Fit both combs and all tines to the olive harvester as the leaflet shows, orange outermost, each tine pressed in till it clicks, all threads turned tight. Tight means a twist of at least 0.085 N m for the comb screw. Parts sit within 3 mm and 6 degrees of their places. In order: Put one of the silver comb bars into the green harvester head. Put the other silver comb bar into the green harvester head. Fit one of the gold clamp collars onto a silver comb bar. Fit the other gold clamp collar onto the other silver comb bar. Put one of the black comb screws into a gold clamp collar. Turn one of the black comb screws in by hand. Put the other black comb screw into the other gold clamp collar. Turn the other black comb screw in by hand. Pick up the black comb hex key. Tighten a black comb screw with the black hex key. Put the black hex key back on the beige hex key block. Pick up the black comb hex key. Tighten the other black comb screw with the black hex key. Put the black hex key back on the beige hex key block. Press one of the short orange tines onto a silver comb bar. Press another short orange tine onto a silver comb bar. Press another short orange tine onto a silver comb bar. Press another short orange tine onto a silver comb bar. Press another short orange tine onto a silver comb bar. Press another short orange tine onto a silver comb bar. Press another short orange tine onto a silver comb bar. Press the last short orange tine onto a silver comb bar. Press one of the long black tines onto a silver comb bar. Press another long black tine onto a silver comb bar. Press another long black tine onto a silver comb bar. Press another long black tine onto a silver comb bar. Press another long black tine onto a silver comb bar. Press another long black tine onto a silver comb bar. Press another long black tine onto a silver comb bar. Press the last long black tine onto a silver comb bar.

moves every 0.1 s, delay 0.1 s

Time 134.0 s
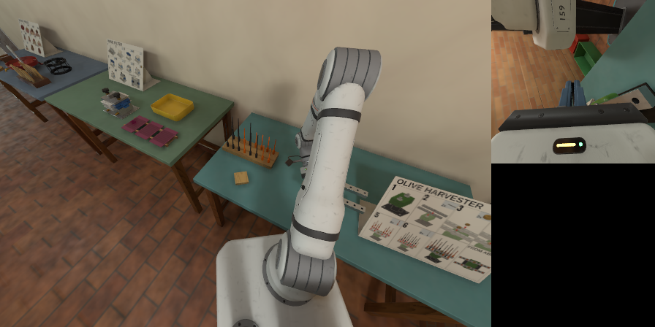C552 R568656332506550413491587549004e554546340

R499502523500532500500
R502502523500532500500
R505502522501531501500
R508500521501531500500
R510501520501531499500
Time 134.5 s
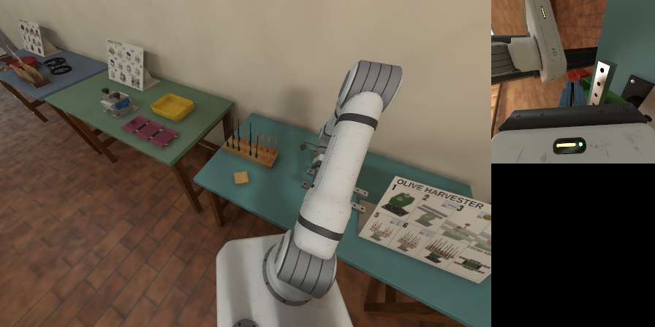C552 R568656343460549423517587547004e569552340

R512501519500532499500
R515501518500532499500
R517501515500531500500
R517501513500529499500
R513501507500519499500
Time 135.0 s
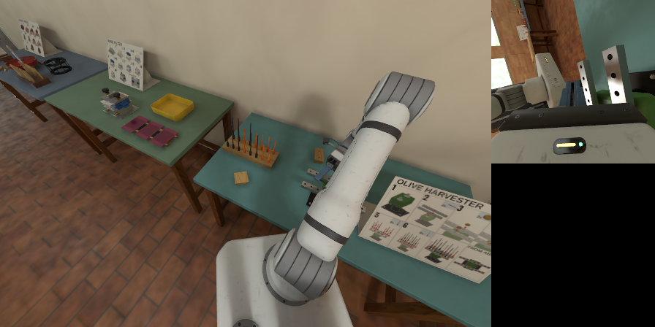C552 R574656353425549455539587531004e584555333

hold
hold
hold
hold
R506501500500505499500
R509501503500511499500
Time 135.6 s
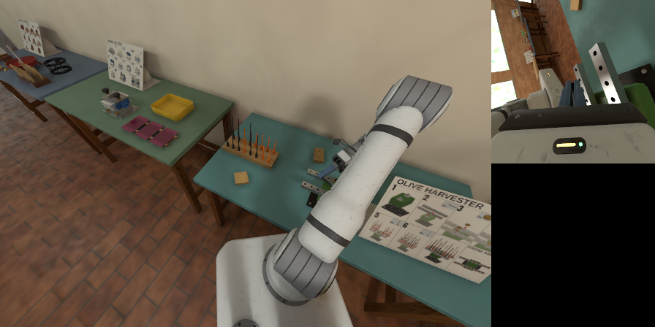C552 R576656355420549465543587526004e586554331

R511500504500515499500
R511500504500514499500
R510501503500513499500
R509501502499510500500
R506501501499506500500
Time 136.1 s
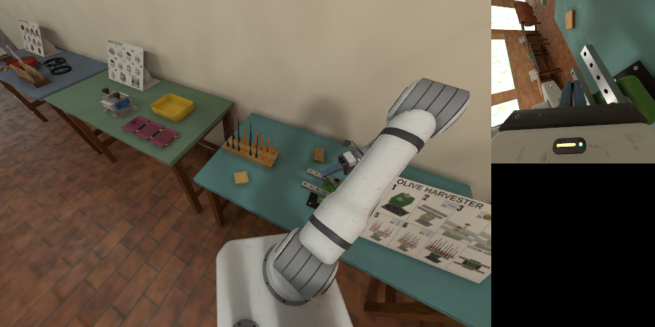C552 R580656358415550485548587515004e590554326

hold
R502500499500500499500
hold
hold
R499500498500497499500
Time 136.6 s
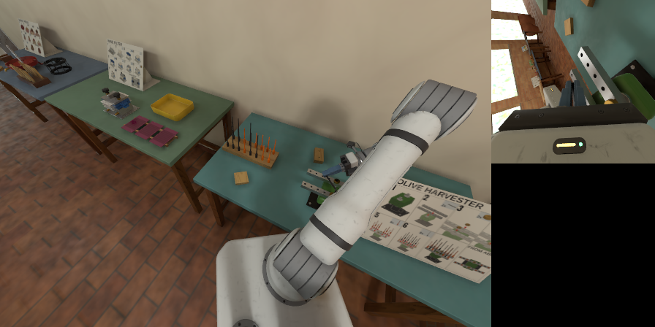C552 R581656358414549488548587513004e591554326

R497498497500494499500
R494491492500492500500
R492484485499490500500
R486486471499485500500
R480493457499479500500
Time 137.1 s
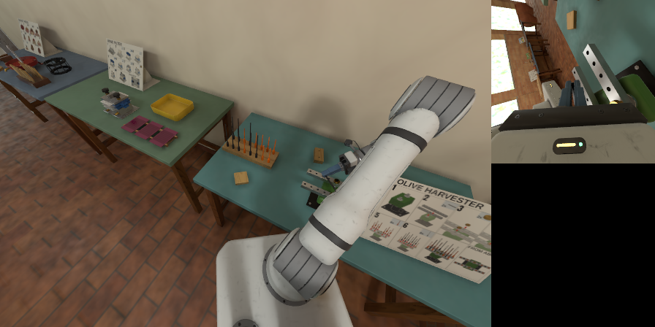C552 R578652355416550479547586520006e586549325

R477500447498476501500
R478500446498476501500
R482500456498480500500
R486498467498486500500
R488496478497493500500
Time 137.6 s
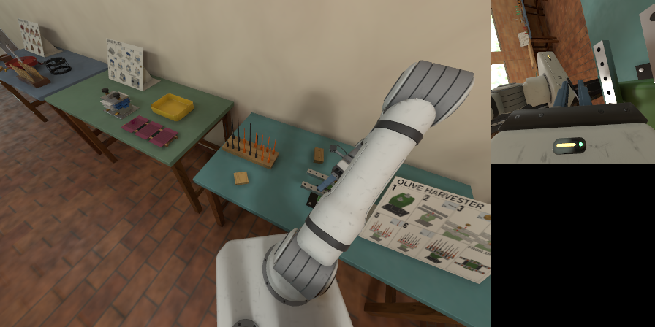C552 R569653335429551451535585538018e578544325

R489495484497498500500
R496499494498500499500
hold
hold
hold
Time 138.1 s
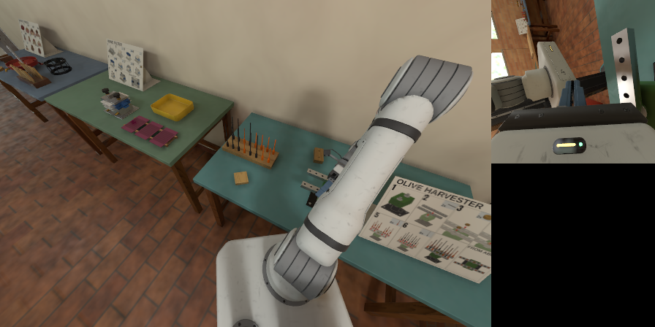C552 R567652331432550447534586537004e577543325

hold
hold
hold
R492501503494505496500
R483502507488512492500
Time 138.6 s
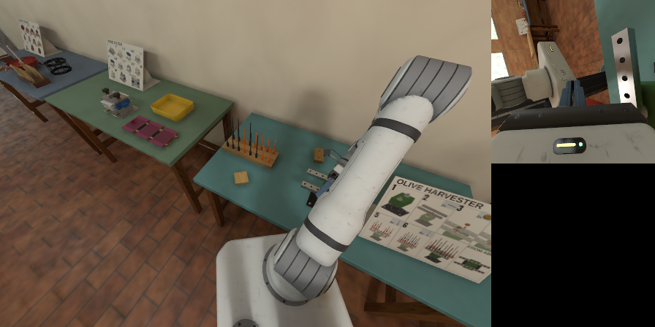C552 R567652331431550447534587537004e577543326

R472504512480519487500
R466504515475524484500
R463505516471526483500
R463505515470527483500
R464506515470527483500
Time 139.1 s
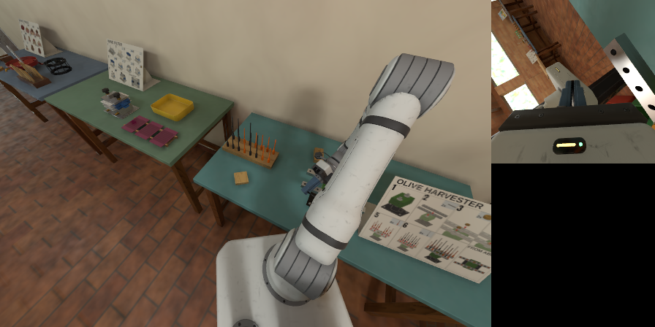C552 R551654337425547453559579485004e572544330

R464506515469527484500
R465506516468526484500
R466505516468526485500
R468505515468526485500
R468505514467526485500
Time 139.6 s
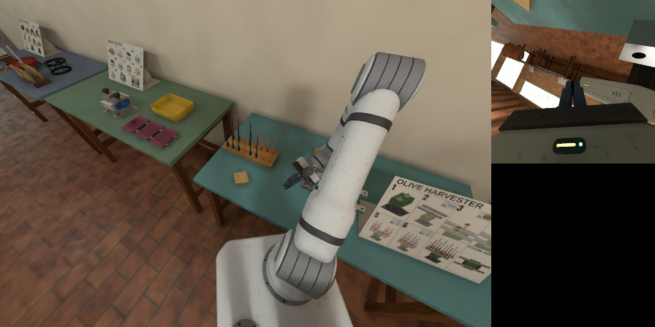C552 R534657345419546462556536425004e565545335

R469506515467525486500
R469506515467525486500
R470506514467525486500
R471505513466525487500
R472505514466525487500
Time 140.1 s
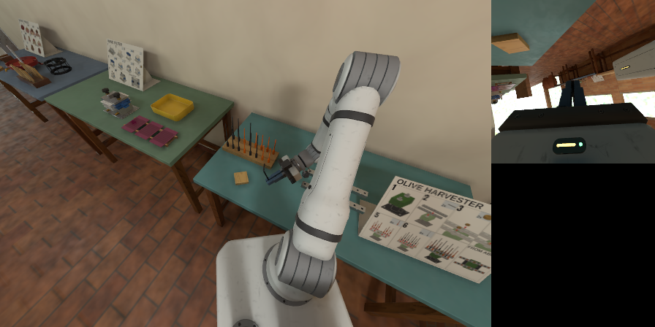C552 R519660352417547470519474405004e556546340

R472506514466525487500
R473506514466525488500
R473506513466525488500
R474508514466526488500
R474511514467526488500
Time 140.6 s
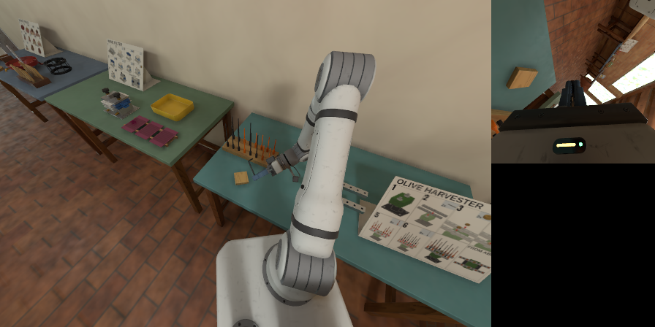C552 R505663359416549477473426439004e547546343

R474519514467526489500
R476528513468526490500
R480543511473522492500
R486552508481516494500
R493546504490509497500
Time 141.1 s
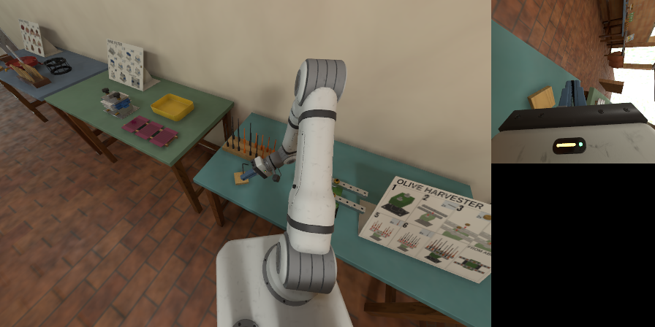C552 R493678365417553485446416500004e540559354

R498531502
R500516500500501499500
R500509500
R500504500
hold
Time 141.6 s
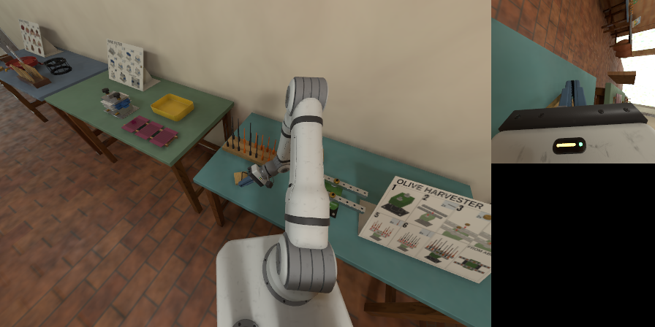C552 R492690366417554486444417508004e539567358

hold
hold
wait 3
R500486501503498501500
R499475503508496503500
R497475507520490505500
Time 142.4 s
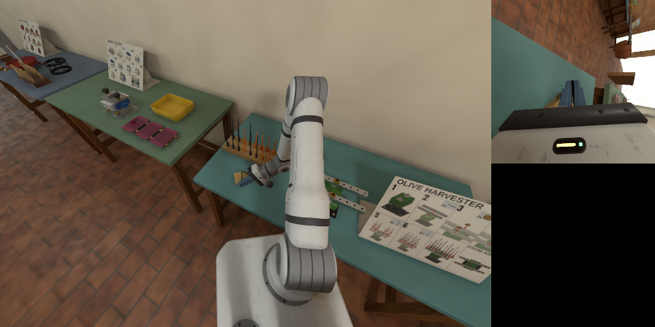C552 R492685366417554487445416503004e539563356

R495486510531485507500
R494494513538482508500
R494498513539481509500
R495499513540482508500
R495500514541483507500
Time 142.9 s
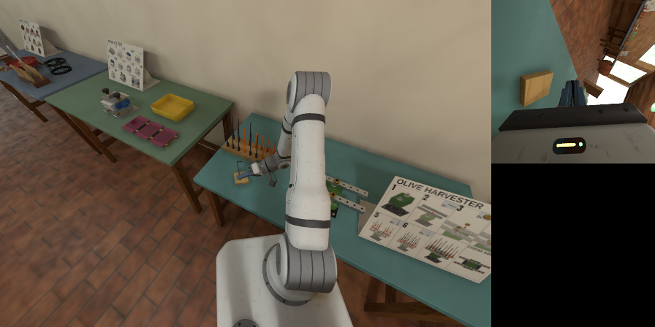C552 R489681372413549493465429439004e539562356

R495499514541483506500
R495499513541483505500
R496499513542484504500
R497499514542485504500
R497499514542486503500
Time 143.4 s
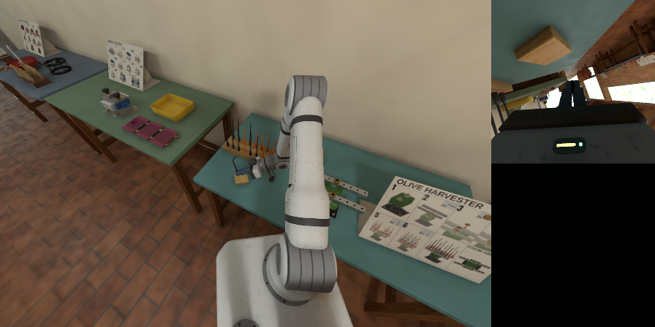C552 R487681379410543502492488401004e539565357

R497499514542486502500
R497499514543487501500
R497499514543487500500
R497499514543488500500
R498499514543489499500
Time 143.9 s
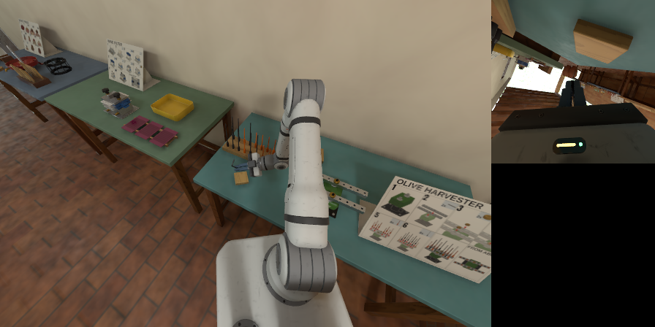C552 R485681386408537511513558419004e538569359

R499499515543489498500
R499499515543490496500
R499500514544490495500
R499500514544491495500
R499502514543491495500
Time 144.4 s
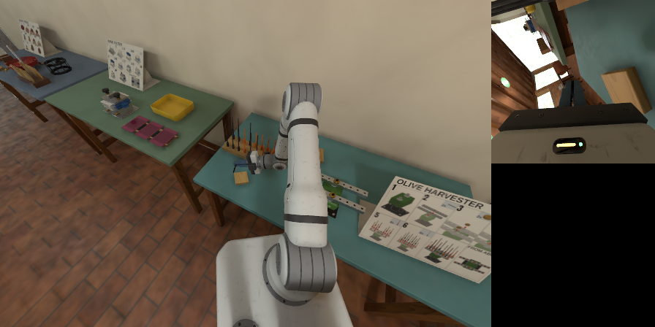C552 R485681394407531521528595484004e538572361

R500506513539493494500
R500513508527495496500
R500518504513498498500
R500516501504499499500
R500510500
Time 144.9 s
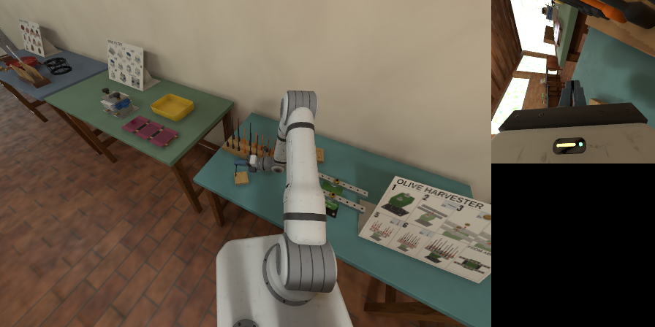C552 R485687397407527525533592523004e538580364

R500503500501500500500
hold
hold
hold
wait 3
R503503500501500501500
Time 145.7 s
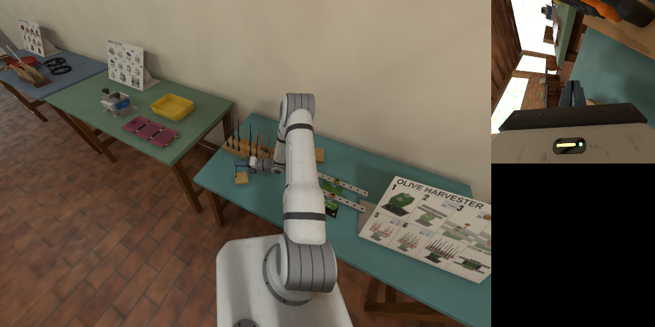C552 R485688398407527526533591524004e538581364

R506506499502499501500
R505508499
R502506500
R500505500
R500503500
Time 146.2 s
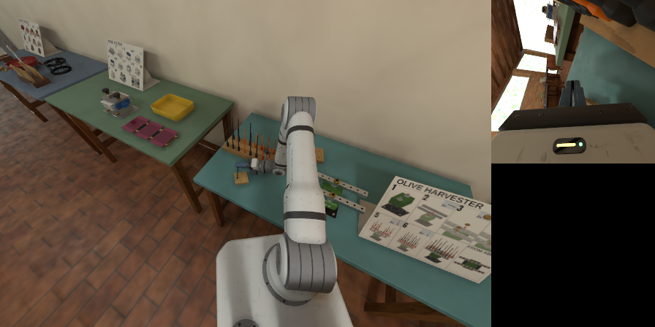C552 R486691398407525525532591526004e540585366

hold
hold
R500500500500500501511
hold
hold
hold
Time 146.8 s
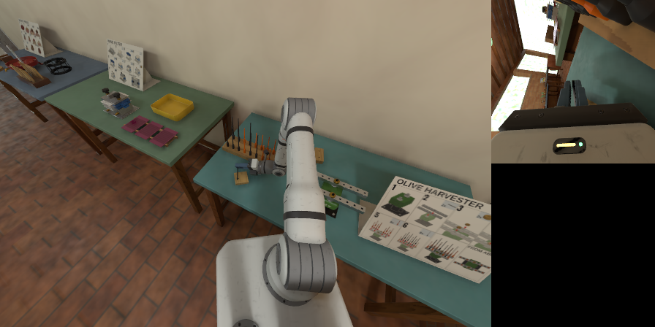C552 R486691398406525525531591526015e540586366

hold
hold
hold
hold
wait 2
R501503501497504496500
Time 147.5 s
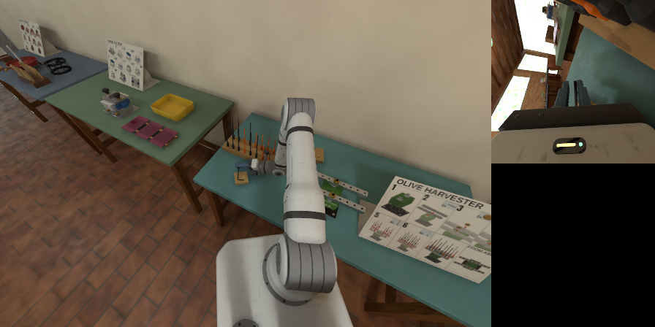C552 R486691398406525525531591526015e540586366

R502506503495508493500
R503507503493510492500
R503508503493511491500
R504507503492510490500
R504506501492507490500
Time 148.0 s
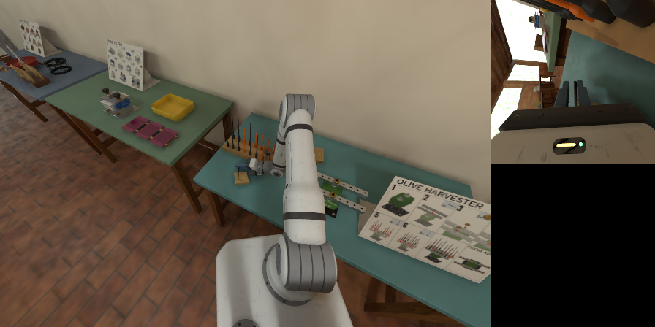C552 R488695399415538535545589512015e536579364

R506505499491504489500
R507503498490502488500
R510498496490501486500
R513493494490499484500
R513487494488495481500
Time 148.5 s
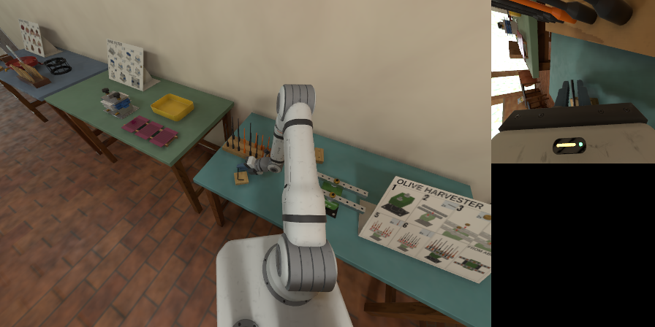C552 R491696398427560532562578495015e534568359

R510484494485491478500
R505487497485491476500
R499492499486494476500
R494495500488497476500
R492496501489498476500
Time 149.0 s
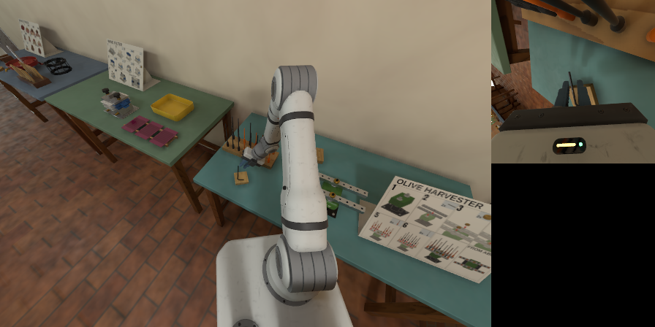C552 R494690396453588506587548488015e524555351

R492496501489498476500
R492496500490499475500
R491497499492499471500
R490496499496498466500
R489497499500497463500
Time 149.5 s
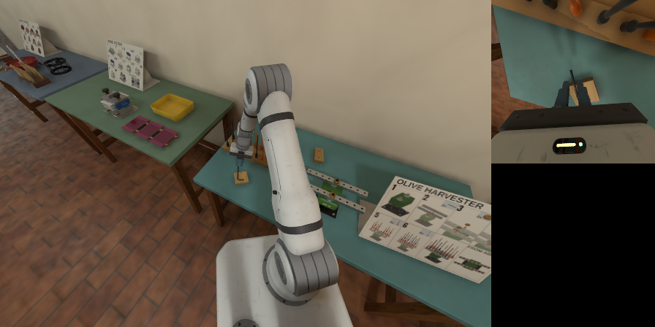C552 R489688396496599490599503487015e506556348

R489497499503497463500
R491496500504498469500
R494496500503498477500
R498498500501499486500
R499499499500499492500
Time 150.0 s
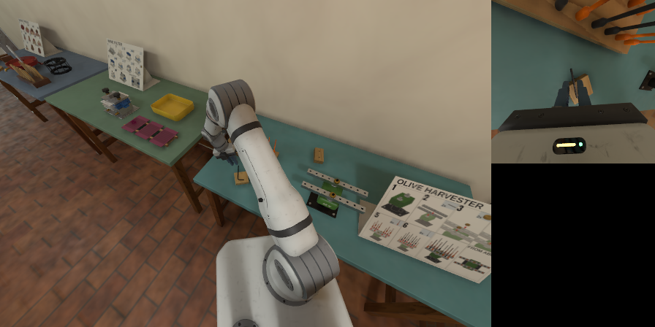C552 R485686396546589494588454490015e488565346

R499500499
hold
hold
hold
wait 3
R504509498500495500500
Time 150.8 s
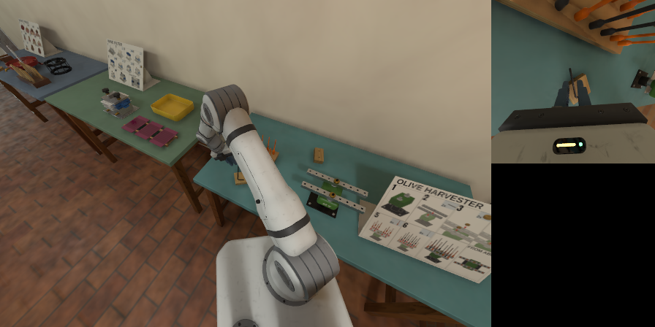C552 R485687395550587495586450491015e487566346

R508519497500490500500
R511525496500491500500
R511522497
R509516498
R506510499
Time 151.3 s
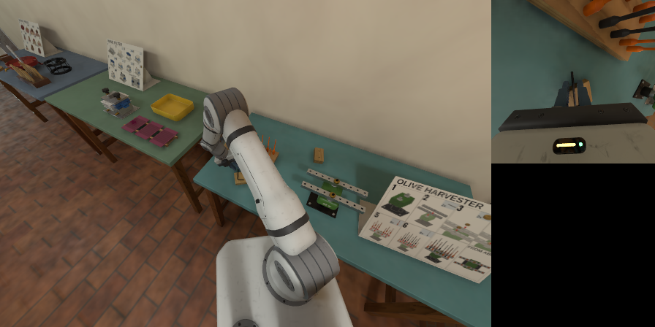C552 R490696394550587500587450499015e487570348

R503507500
R503505500
R502503500
hold
hold
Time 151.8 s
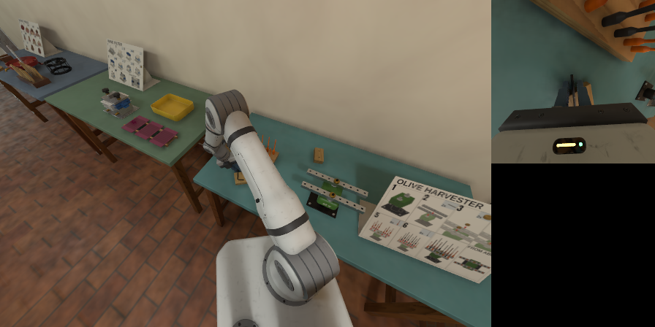C552 R491699394550587500587450499015e487571349

hold
R500499500500500500485
hold
hold
R500500500
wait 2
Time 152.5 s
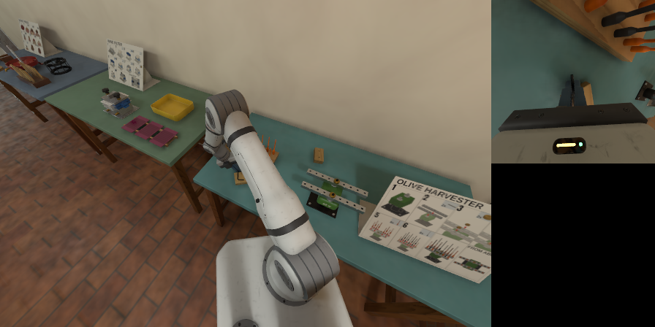C552 R491699394550587500587450499004e487571349

R500492500
R500478500
R511466493495498499500
R529462482487494497500
R547467472478490496500
R556475465473488498500
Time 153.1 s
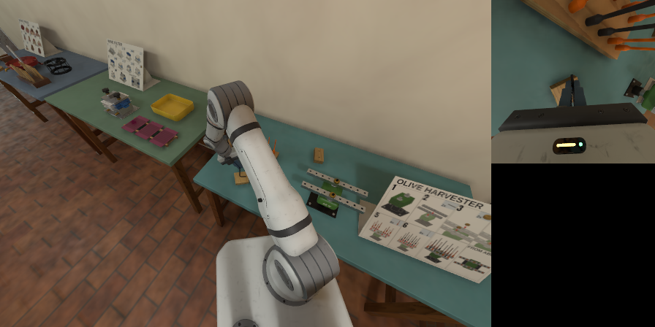C552 R498686390552585493585449509004e494560345

R559481460469487500500
R559482458467488503500
R558481457466488506500
R556480456466488510500
R554479455465489515500
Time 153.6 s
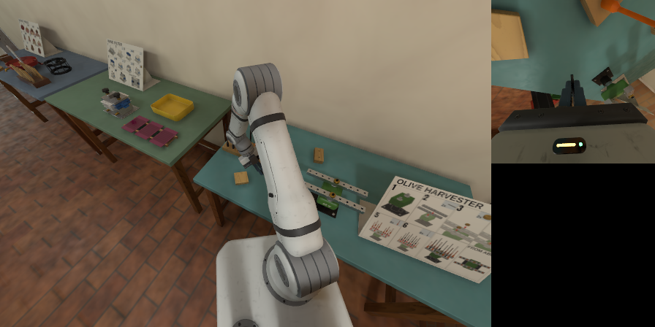C552 R526676370552576461581471551004e512552346

R553477455464490520500
R550477457465491525500
R545476460468492530500
R540476465472494534500
R537476470477495538500
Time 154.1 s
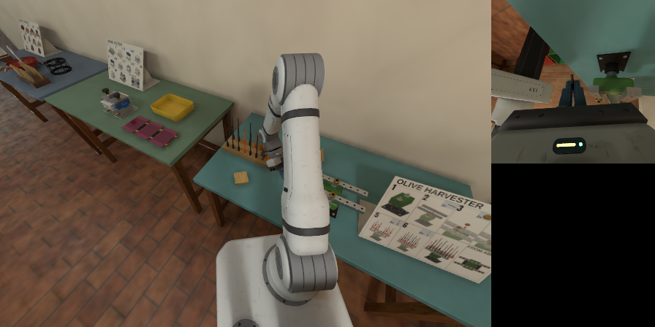C552 R550664349532562428569537562004e534547345

R534477477482496541500
R531477482486497543500
R529478488491497543500
R529479493496497543500
R525482496500498537500
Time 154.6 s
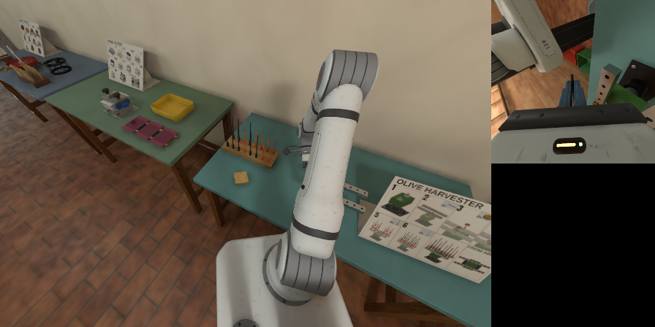C552 R566653340494552415518584550004e556545339

R518487498501498527500
R510492500501499516500
R505495501501499509500
hold
hold
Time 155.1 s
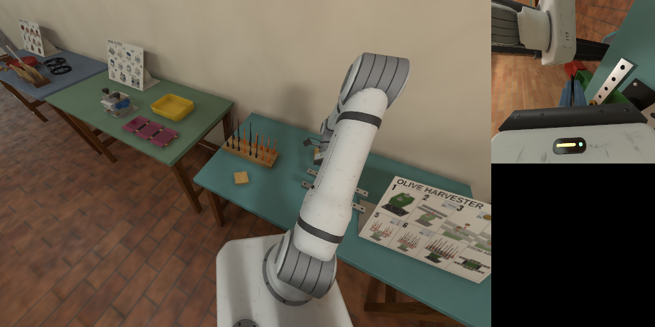C552 R573648339478548415486584552004e563546337

R500500500500500500500
hold
hold
hold
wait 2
R499506498
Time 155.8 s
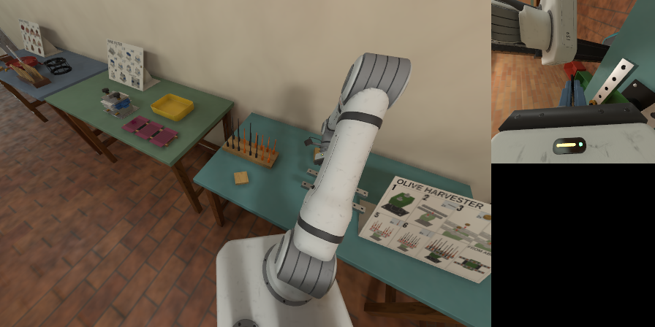C552 R573648339477548416486584552004e563546337

R499511496
R499511496
R500506497
R501503499
R502501499
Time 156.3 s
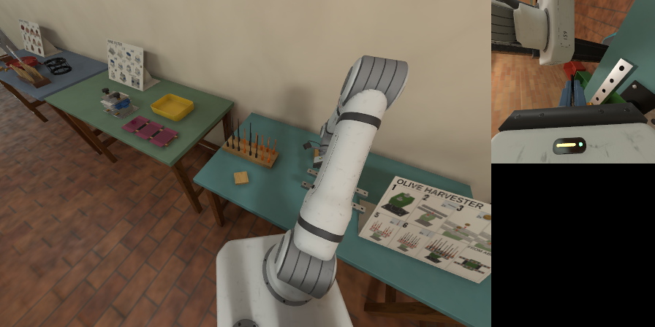C552 R573651338478548415486584552004e564547339

R503501500
R502501500500500500500
R499504501500500494500
R496508501499500487500
R495510501498499483500
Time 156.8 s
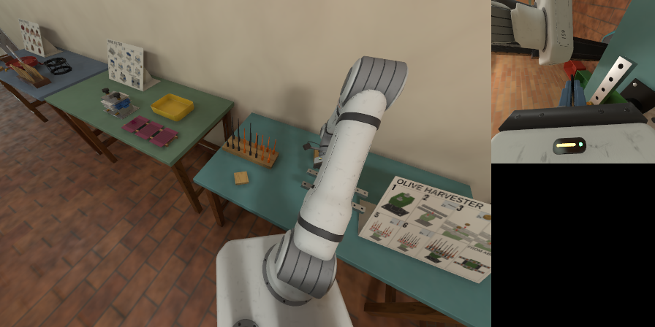C552 R573653338481549415493585551004e563548339

R495510502498501483500
R497506508498512489500
R500503514500523496500
R503501517500529500500
R504500517501530500500
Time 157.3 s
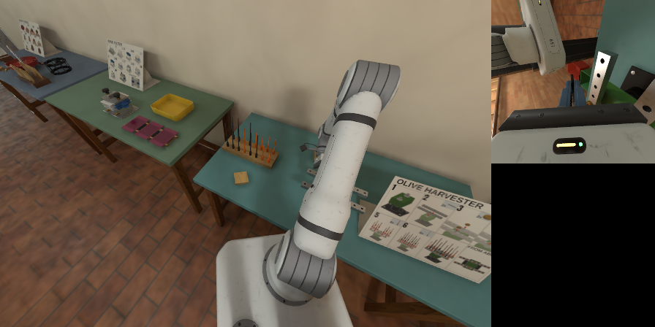C552 R572656343468550419519587546004e567552341

R506501516501530500500
R508500516501530501500
R510500515500530500500
R511501514500530500500
R513501513501530500500
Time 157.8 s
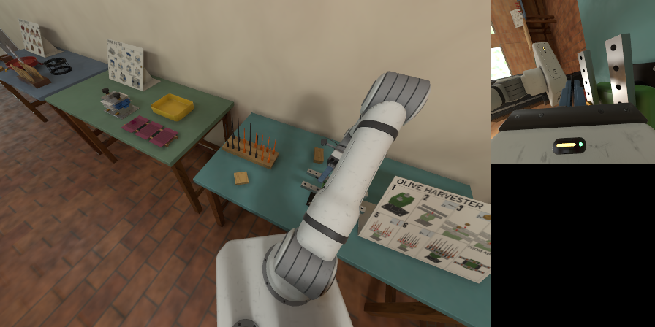C552 R576656350432549446539587530004e581555335

R513500511501528500500
R510500507501519499500
hold
hold
hold
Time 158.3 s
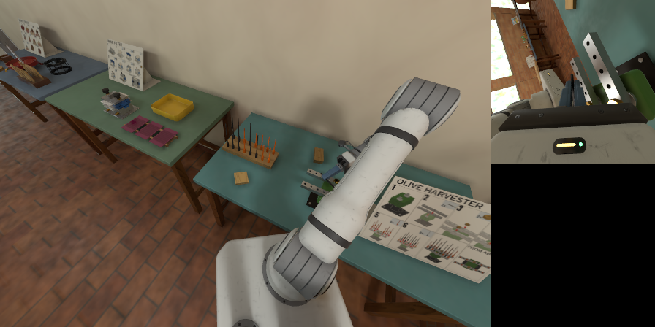C552 R580656353420550466546587519004e587555330

hold
R505500502500507500500
R509500504500515500500
R512500505500519500500
R511500503500517500500
R507500502500511499500
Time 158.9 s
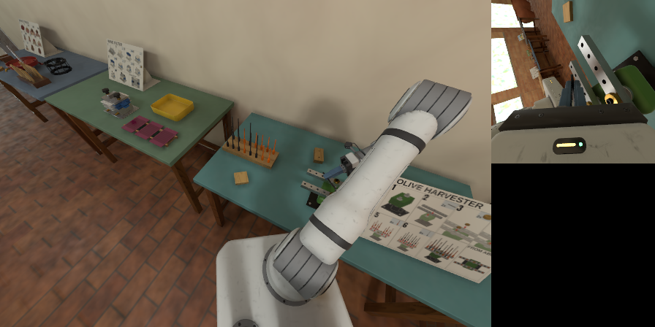C552 R583656355415549482548587510004e592554325

R503500500500504499500
R498500499500495499500
R496499498500491500500
R496498498500491500500
R497497499500495500500
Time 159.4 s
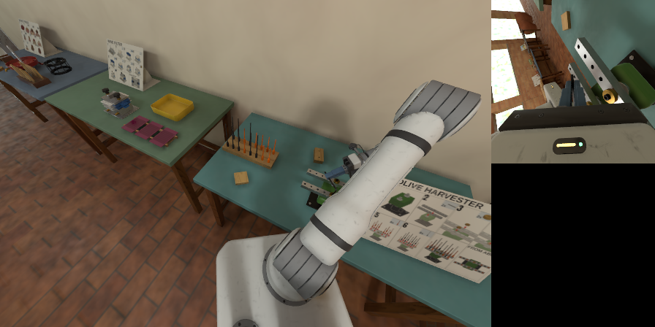C552 R583656355415550482549587511004e591554326

R499495499
R499493499500498500500
R496490496501490501500
R491489492501480501500
R485490487502469502500
